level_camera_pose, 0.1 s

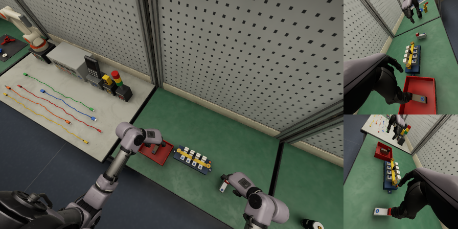R 276 798 20, 0 100 -1, -52 0 85, 39, tips 15 10 124, 24 83 125, 5 43 74, -11 40 66, -27 38 59. L -84 797 211, 0 100 -2, -99 0 -13, 38, tips 15 -10 124, 24 -83 125, 5 -44 74, -11 -40 66, -27 -38 59. Base. Camera 1806, 0 90 44, 100 0 0
R569699255500600499448500585039t500500500i500500500m500500500r500500500l500500500 L479699303500600498401500487038t500500500i500500500m500500500r500500500l500500500 B500500500

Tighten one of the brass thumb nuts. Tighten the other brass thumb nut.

R571698253500600500455500589039 L476698303500600500401500488039m500500499r500500499
